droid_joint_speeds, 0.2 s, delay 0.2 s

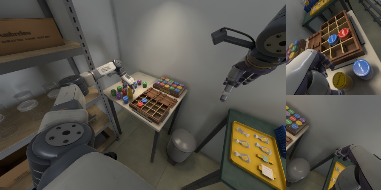R joints 117 21 -85 101 -99 93 -101, 519 -1 335, 0 0 -100, 100 0 0, 96, tips 15 -12 123, 21 106 124, 4 106 125, -13 107 122, -28 104 102. L joints 65 71 -64 60 119 -87 -88, 513 523 70, 0 0 -100, -27 96 0, 33, tips 15 -14 124, 15 -80 126, 6 -44 74, -10 -40 66, -22 -39 60. Torso joints 643. Base. Camera 115 54 544, 58 49 -65, 64 -77 0

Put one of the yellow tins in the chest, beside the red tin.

[0.00, 0.00, 0.00, 0.01, 0.00, 0.00, 0.00, 0.00, 0.000, 0.000, 0.000, 0.000, 0.000, 0.000, 0.000, 0.000, 0.000, 0.000, 0.000, 0.000, 0.000, 0.000, 0.000, -0.07, -0.01, 0.00, 0.00, 0.01, 0.06, -0.02, 0.66, 0.000, 0.000, 0.000, 0.000, 0.000, 0.000, 0.000, 0.000, 0.000, 0.000, 0.000, 0.000, 0.000, 0.000, 0.000, 0.000, 0.000, 0.000, 0.00]
